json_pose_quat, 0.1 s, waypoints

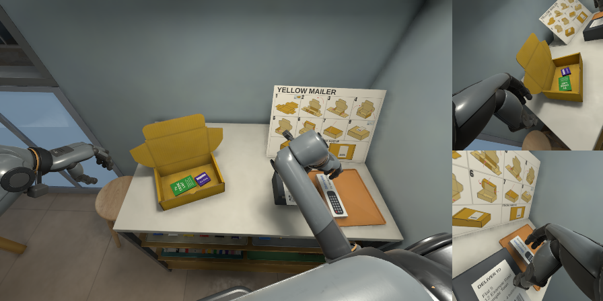R 389 -410 137, 0 -1 -100, 7 -100 1, 70, tips 17 3 124, 27 89 125, 6 90 125, -17 91 121. L 529 230 221, 7 -8 -99, -72 69 -11, 34, tips 17 -22 124, 26 -72 125, 6 -72 125, -15 -72 121. Base. Head -17 50. Camera 124 -22 693, 61 -19 -77, -29 -96 0
{"right": {"position": [0.389, -0.410, 0.137], "rotation": [0.003, 0.999, 0.035, 0.001], "gripper": 0.070, "thumb": [0.017, 0.003, 0.124], "index": [0.027, 0.089, 0.125], "middle": [0.006, 0.090, 0.125], "ring": [-0.017, 0.091, 0.121]}, "left": {"position": [0.529, 0.230, 0.221], "rotation": [0.017, -0.392, 0.919, -0.051], "gripper": 0.034, "thumb": [0.017, -0.022, 0.124], "index": [0.026, -0.072, 0.125], "middle": [0.006, -0.072, 0.125], "ring": [-0.015, -0.072, 0.121]}, "base": [0.000, 0.000, 0.000], "head": [-0.295, 0.874]}

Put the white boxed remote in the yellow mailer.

{"right": {"position": [0.373, -0.445, 0.128], "rotation": [0.007, 0.999, -0.044, -0.001], "gripper": 0.071, "thumb": [0.017, 0.003, 0.123], "middle": [0.006, 0.091, 0.124], "ring": [-0.017, 0.090, 0.121]}, "left": {"position": [0.529, 0.229, 0.220], "rotation": [0.017, -0.390, 0.919, -0.050], "thumb": [0.017, -0.021, 0.124], "index": [0.026, -0.071, 0.125]}, "base": [0.000, 0.000, -0.001], "head": [-0.279, 0.870]}
